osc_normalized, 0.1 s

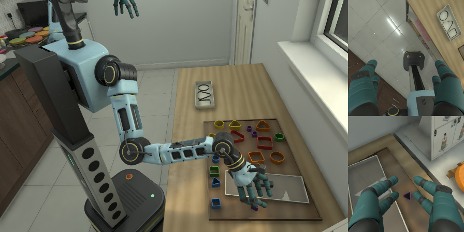R 138 -783 72, 5 -64 -76, -100 -8 0, 30, tips 19 -23 131, 19 23 131, -19 23 131, -19 -23 131. L 437 167 477, 0 0 -100, 0 -100 0, 112, tips 19 66 131, 19 -66 131, -19 -66 131, -19 66 131. Base. Camera -335 -932 775, 54 59 -60, 68 -73 -10

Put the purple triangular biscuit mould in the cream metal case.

[-0.008, 0.006, -0.032, 0.000, 0.000, 0.000, 0.47, 0.000, 0.000, 0.000, 0.000, 0.000, 0.000, 0.000, 0.000, 0.000, 0.000, 0.000, 0.000, 0.000, 0.000, 0.000, 0.000, 0.000, 0.000, -1.00, 0.000, 0.000, 0.000, 0.000, 0.000, 0.000, 0.000, 0.000, 0.000, 0.000, 0.000, 0.000, 0.000, 0.000, 0.000]
